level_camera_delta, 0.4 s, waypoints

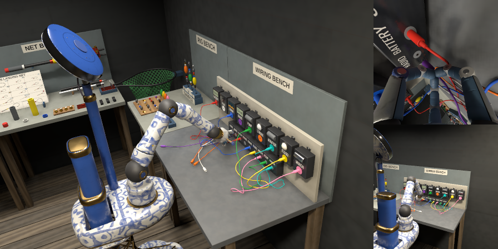R 142 1065 1700, 35 62 70, -89 45 5, 0, tips 0 -9 131, 7 1 134, -8 2 134. Base. Camera 1930, -5 49 87, 99 10 0

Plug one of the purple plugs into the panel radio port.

R504502503500500500504t500510493i478491481m520491482
